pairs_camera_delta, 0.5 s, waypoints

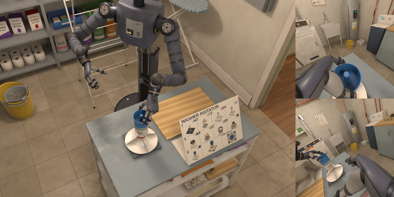R -286 -119 1689, 83 53 17, -30 69 -65, 96, tips 15 -12 123, 21 106 124, 4 106 125, -13 107 122, -28 104 102. L -32 97 1545, -50 67 55, -23 -71 66, 87, tips 19 2 125, 25 -101 125, 6 -99 125, -10 -43 55, -22 -42 51. Base. Camera 1455, 2 -68 -73

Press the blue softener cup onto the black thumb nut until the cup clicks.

R: position x=+0 y=+1 z=+0 rotation rx=+0.1 ry=+0.0 rz=+0.0 | L: position x=-1 y=-3 z=-4 rotation rx=+0.6 ry=+0.2 rz=+0.0 grip=-15 thumb thumb_x=+0 thumb_y=-45 thumb_z=-5 index index_x=-3 index_y=+25 index_z=+2 middle middle_x=+0 middle_y=+22 middle_z=-1 ring ring_x=+0 ring_y=+0 ring_z=+0 little little_x=+0 little_y=+0 little_z=+0 | base forward=+0 left=+0 turn_left=+0.0
